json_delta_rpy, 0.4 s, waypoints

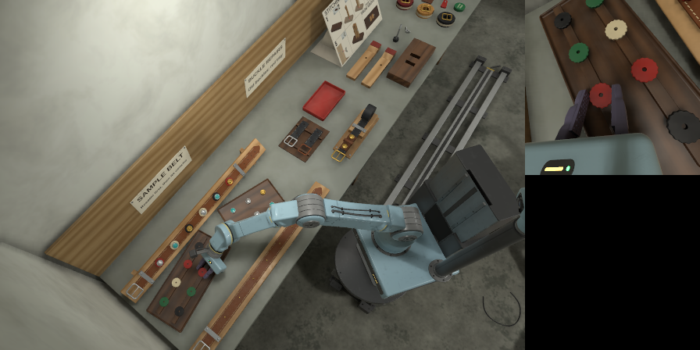R 844 -90 26, 73 32 -61, 40 -92 0, 34. Base. Camera 639 283 1419, -9 -44 -89, -96 29 -5

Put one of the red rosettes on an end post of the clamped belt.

{"arm": {"position": {"x": 0.0, "y": -0.1, "z": 0.1}, "grip": 0.42}}
